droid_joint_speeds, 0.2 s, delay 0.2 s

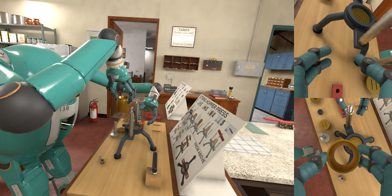R joints 76 46 -32 116 -91 96 -84, 417 -44 257, 12 44 -89, 96 -28 -1, 48, tips 0 -33 145, 12 32 146, -12 33 146. L joints 61 45 -37 77 -70 83 -138, 504 98 111, -19 -74 -64, -95 -3 31, 39, tips 0 28 145, 12 -28 147, -12 -28 147. Torso joints 472. Base. Camera 563 -615 395, -8 97 -22, 99 9 7

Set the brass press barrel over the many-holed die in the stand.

[-0.15, -0.06, -0.12, -0.26, -0.12, -0.17, -0.46, 0.74, 0.000, 0.000, 0.000, 0.000, 0.000, 0.000, 0.000, 0.000, 0.000, -0.42, 0.01, 0.13, 0.34, 0.13, -0.16, -0.27, 0.69, 0.000, 0.000, 0.000, 0.000, 0.000, 0.000, 0.000, 0.000, 0.000, 0.001, 0.000, 0.000, 0.00]
